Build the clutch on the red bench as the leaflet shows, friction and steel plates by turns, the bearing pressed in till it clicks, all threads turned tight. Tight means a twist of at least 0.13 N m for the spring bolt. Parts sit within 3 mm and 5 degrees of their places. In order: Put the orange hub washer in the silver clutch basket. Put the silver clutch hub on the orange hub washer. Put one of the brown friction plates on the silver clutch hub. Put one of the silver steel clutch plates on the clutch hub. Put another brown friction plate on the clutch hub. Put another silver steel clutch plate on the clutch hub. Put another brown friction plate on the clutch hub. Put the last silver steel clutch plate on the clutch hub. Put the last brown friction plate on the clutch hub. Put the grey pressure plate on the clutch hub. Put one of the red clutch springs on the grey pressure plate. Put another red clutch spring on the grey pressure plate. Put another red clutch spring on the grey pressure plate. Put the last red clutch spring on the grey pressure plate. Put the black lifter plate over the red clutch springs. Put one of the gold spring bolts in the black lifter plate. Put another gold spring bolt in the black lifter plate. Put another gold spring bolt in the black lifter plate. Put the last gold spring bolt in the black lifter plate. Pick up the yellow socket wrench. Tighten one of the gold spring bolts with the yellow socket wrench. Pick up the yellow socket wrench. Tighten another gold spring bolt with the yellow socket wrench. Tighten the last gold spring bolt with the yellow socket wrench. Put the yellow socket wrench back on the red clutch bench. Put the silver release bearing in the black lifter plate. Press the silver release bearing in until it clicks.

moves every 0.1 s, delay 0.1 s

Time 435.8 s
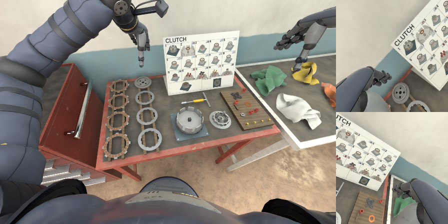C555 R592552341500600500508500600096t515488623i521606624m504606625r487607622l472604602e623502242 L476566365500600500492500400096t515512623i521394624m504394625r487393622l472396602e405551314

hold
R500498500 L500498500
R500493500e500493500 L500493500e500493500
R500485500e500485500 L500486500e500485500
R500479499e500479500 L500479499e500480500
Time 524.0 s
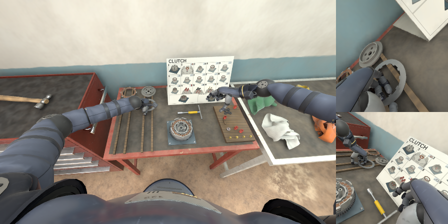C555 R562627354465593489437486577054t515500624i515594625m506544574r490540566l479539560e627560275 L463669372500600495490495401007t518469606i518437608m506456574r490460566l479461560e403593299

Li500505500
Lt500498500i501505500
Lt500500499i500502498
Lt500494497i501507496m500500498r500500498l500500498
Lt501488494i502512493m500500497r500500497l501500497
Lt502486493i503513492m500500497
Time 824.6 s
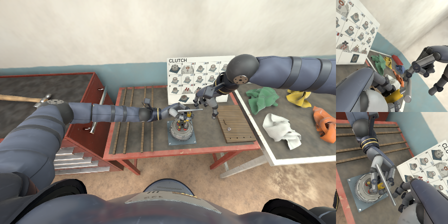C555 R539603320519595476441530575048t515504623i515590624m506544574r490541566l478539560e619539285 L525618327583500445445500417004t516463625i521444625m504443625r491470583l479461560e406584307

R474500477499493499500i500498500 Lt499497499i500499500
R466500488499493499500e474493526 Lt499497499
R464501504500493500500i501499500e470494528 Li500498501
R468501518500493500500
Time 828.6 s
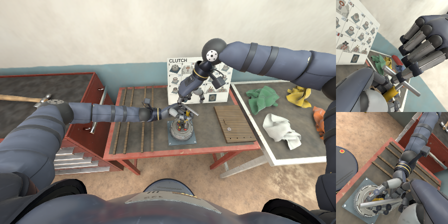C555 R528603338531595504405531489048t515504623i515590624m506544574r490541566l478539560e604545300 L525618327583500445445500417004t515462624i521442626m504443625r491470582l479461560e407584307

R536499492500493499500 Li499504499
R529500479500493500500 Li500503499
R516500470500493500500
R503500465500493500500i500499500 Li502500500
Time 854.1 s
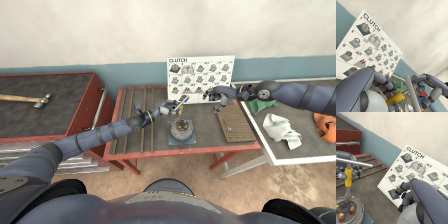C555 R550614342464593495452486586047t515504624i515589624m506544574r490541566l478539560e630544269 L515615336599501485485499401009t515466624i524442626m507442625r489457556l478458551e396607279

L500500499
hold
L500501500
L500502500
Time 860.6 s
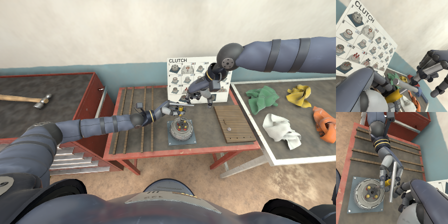C555 R532603328528595489411530535047t515504624i515589624m506544574r490541566l478539560e609528292 L517618335596500473473500404004t515463625i520444625m504443626r491469582l479461559e396595293

R470500484499484499500t499500500 Lt499497499i501499500
R464500499499484500500e471500522 Lr500501500
R465500513500484500500i500500499
R472500527500484500500 Lt501500500
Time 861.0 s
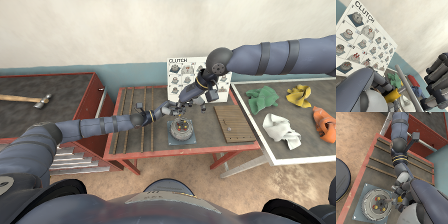C555 R521603326530595495406531516047t514504624i516588624m506544574r490541566l478539560e598528300 L517618335596500473473500404002t514461624i521444625m504443626r491470582l479461559e397595293

R483501537500484501500 Lt501501501
R499501541500484501500i499501500
R513500539500484500500i499501500e491515508 Lt501501500r500499500
R526500530500484500500i499501500e501511502 Lr500499501
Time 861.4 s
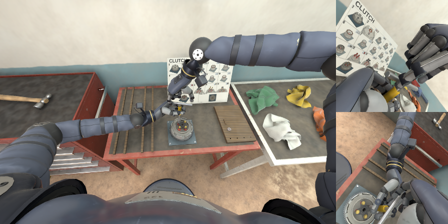C555 R517603343531595502405531490047t514504624i515589624m506544574r490541566l478539560e591535306 L517618335596500473473499404004t515462625i521442626m504443626r491470582l479461559e397595292

R533500518501484500500e511507496
R536500503501484500500t501500500e519504491 Li500502499
R533500489500484500500
R522500476500484500500i500499501
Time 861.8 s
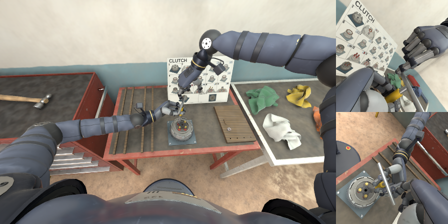C555 R529603347529595509409530471048t515504624i514590624m506544574r490541566l478539560e598538303 L517618335596500473473499404004t516462624i521443625m504443626r491469583l479461559e397595292

R509500468500484500500 Lr500500499
R492500468500484500500i501499501 Lt499499500i501500500
R478500473500485499500t499500500i501499500 Lt499498501
R466500484500484499500e476496514 Lt499497501i500499501
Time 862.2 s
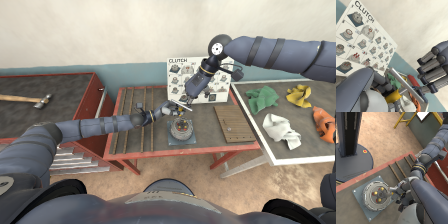C555 R529603334525595517420531448047t515504624i515588625m506544574r490541566l478539560e600538302 L517618335596500473473500404004t515463625i522444625m504443626r491469582l479461559e396595293

R460500496499484500500e466498519 Lt499497500
R461500512499484500500e459503521 Lt500497498
R467500525500484500500i500501500e458507519 Lt501500499
R480500535500484500500i500502500e462508515 Lt501502500
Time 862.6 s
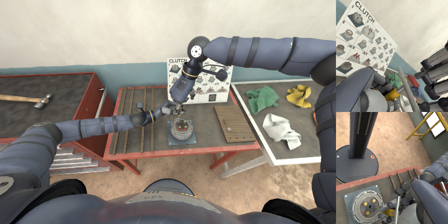C555 R515603336522595521433531432047t514504624i515588624m506544574r490541566l478539560e584539310 L517618335596500473473500404001t515459624i521443626m504443626r491469582l479461559e397595293

R494500540500485500500e468508511 Lr500501501
R509501537500485501500e481507506 Li500500499
R521500529501484501500i499499499 Lt500501500i500501499
R530500516501484500500 Li499502498
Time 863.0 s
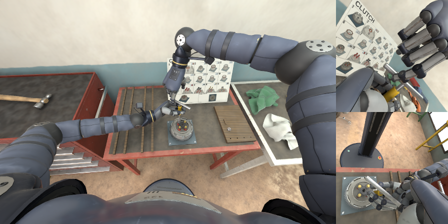C555 R514603352515596525450529419048t514504624i515591624m506544574r490541566l478539560e576542312 L517618335596500473473499404004t515461625i521442626m504443626r491470583l479461559e397595292

R534500502501484500500 Li499503499
R529500486501484500500i500499500
R521500473500484499500e527495490
R506499466500484499500i501499501e519494492 Li501502501
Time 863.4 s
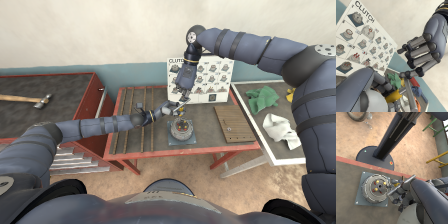C555 R526603350508595529471530409047t514504624i514589623m506544574r490541566l478539560e585542310 L517618335596500473473499404004t515463625i520444625m504443626r491470583l479461559e396595292

R491499464500484500500e508494496 Lt500498499i501500501
R475500470500484500500 Lt500497499i501499501
R465500479500484500500i500501500 Lt500497499
R459501494499484500500 Li500499500
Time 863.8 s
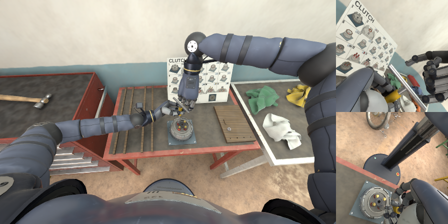C555 R520603337502595531493531405047t514504624i515588624m506544574r490541566l478539560e583540310 L517617335596500473473500404003t515461624i521444626m504443626r491470583l479461559e396595293

R459500508499484500500e457502512 Lr500499499
R466500521500485500500i500501500e456502510 Lt500501501
R477500530500485500500e459501507
R493501534500484500500
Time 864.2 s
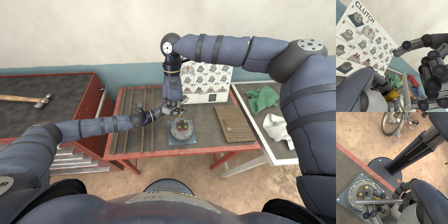C555 R505603342495595530515530406048t514504624i515590624m506544574r490541566l478539560e565541314 L517618335596500473473499404003t515461624i521443626m504443626r491469582l479461559e397595292

R507500534501484500500 Lt500501500r500500501
R521500525501484500500 Li499501499
R530500514501484500500 Li499502498r499501502
R534500497501484500500i500499500 Li499502498r500500501
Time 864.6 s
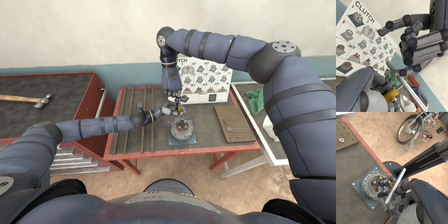C555 R510604354487595527540530413048t514504624i515590624m506544574r490541566l478539560e564542314 L517618335596500473473499404004t515462625i521443625m504443626r491470583l479461559e397595292

R531500483500484500500e535493494 Lr500500499
R520500470500484500500e533490492 Li500501500r500500499
R507500462500485500500 Li501500502
R493499462500490500500 Lt501498499i501503501
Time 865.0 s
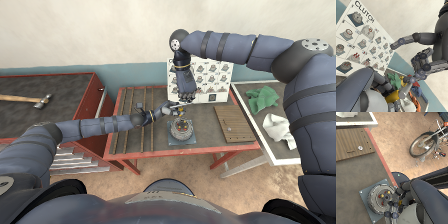C555 R519604345481595525557531424047t514504624i515589624m506544574r490541566l478539560e577539312 L517618335596500473473499404004t515463625i520444624m504443626r491470582l479461559e396595292

R482500468498496498500 Lt501497499i501500501
R475506481488499490500 Li500499500
R475511494479503483500 Lt500498499
R485509504481519487500e453516508 Lt499500500
